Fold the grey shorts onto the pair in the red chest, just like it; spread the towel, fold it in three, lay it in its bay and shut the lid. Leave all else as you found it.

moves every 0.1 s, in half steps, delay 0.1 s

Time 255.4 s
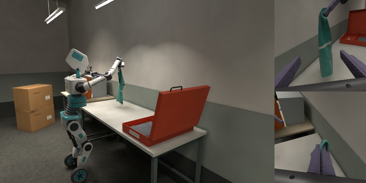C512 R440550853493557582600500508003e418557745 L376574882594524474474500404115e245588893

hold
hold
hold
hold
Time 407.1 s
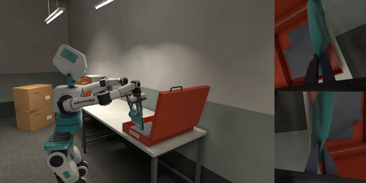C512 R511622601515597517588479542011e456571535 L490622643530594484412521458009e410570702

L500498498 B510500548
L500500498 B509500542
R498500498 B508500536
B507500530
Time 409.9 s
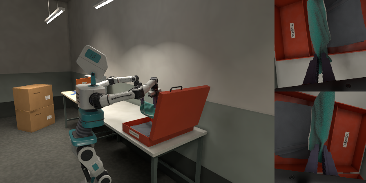C512 R553621655511597520578479559011e513571578 L524622693533594491422521441009e439570734

B551500499
B543500499
B533500499
B522500499
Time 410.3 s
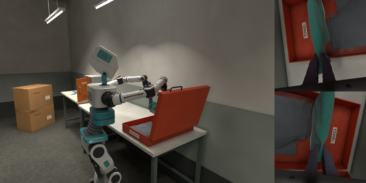C512 R573622665511597519578479558011e530571587 L544622703532594491422521442009e457570744

B509500500
hold
hold
hold
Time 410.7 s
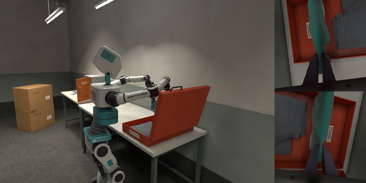C512 R575621666512597520578479558011e532571588 L547622704533594491422521442009e459570745

hold
hold
hold
hold
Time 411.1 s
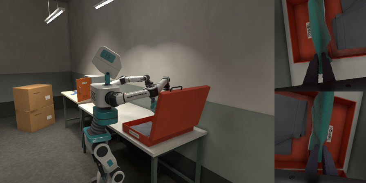C512 R576621666512597520578479558011e532571588 L547622704533594491422521442009e459570745

hold
hold
hold
hold
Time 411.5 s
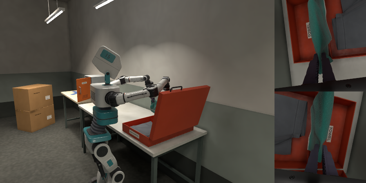C512 R576621666512597520578479558011e532571588 L547622704533594491422521442009e459570745

hold
hold
hold
hold
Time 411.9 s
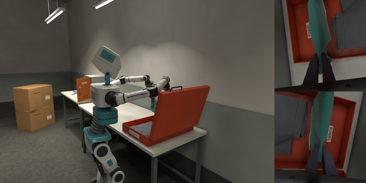C512 R576621666512597520578479558011e532571588 L547622704533594491422521442009e459570745

hold
hold
hold
hold
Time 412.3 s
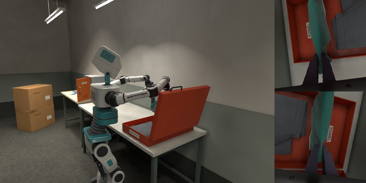C512 R576621666512597520578479558011e532571588 L547622704533594491422521442009e459570745

hold
hold
hold
hold
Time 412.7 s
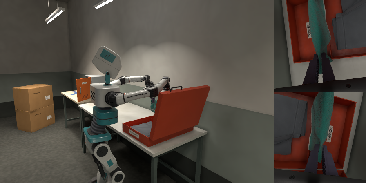C512 R576621666512597520578479558011e532571588 L547622704533594491422521442009e459570745

hold
hold
hold
R502502500 L502502500
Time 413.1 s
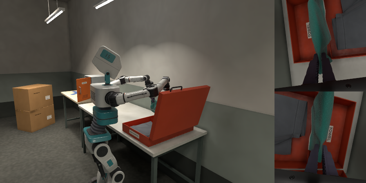C512 R576621666512597520578479558011e532571588 L547622704533594491422521442009e459570745

R508508500 L508508500
R517516497498500502500 L516516499498500502500
R525526497496500501500 L525524497
R527534497496500501500 L529530497496498501500
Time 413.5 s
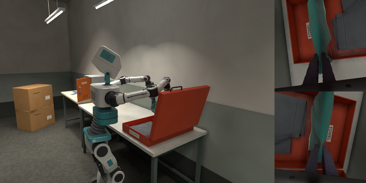C512 R578624666511598519579480558011e533573591 L550624704532594490421520442009e462572742

R525534497496500499500 L525534495496498501500
R524534494496500499500 L524534494496500501500
R518536493494500501500 L518536493496500501500
R514536492 L514536492496500501500
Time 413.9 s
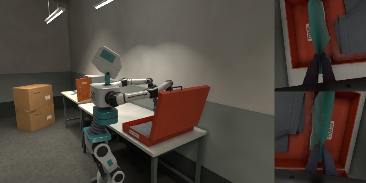C512 R584632665510598515579483559011e533576595 L555632703530594487421517441009e466577739

R508536491495500503500 L508536491497500504500
R505536487 L504536491497498504500
R502538488497500504500 L502538488497498504500
R500538490497500506500 L500536490495500503500
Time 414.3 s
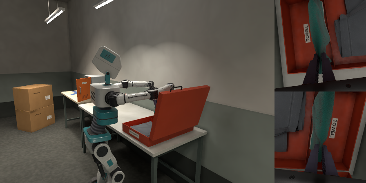C512 R585640663508599513579486559011e534580595 L557640701528595485421514441009e468581736

R499536494497500506500 L499534494495500503500
R499534496497500504500 L498532498497500504500
R500528498498500502500 L500530498497500504500
R500526498498500502500 L500528498
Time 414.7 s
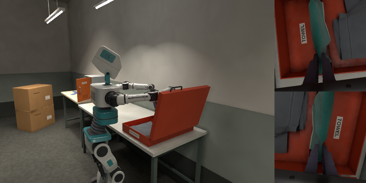C512 R585648661505599511580489559011e534583596 L557648699526595482420510441009e469586735

R500524500 L500524500500500502500
R504522503 L504522503
R511520508502500498500 L511520508502498498500
R518520514503500494500 L518518514505498495500
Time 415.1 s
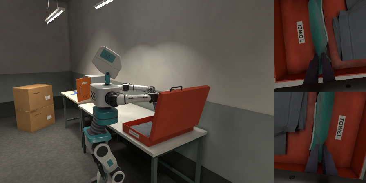C512 R586653662505599510580490559011e534586598 L558653700525595482420510441009e469588734

R523516519506500491500 L523516519505500493500
R528516522506498491500 L528516522504500491500
R530518522505500493500 L528518522506500491500
R529518520506500491500 L527520519506500491500
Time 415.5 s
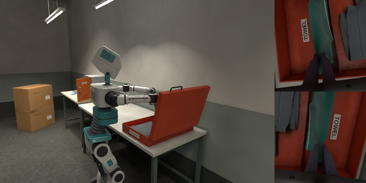C512 R592657666510598514579484559011e534589602 L563657704530594486421517441009e470591732

R525520517506500491500 L527520517506500491500
R523522517506500491500 L525520519506498491500
R523522519506500491500 L523522517506498491500
R523522517506500491500 L521522516506500491500
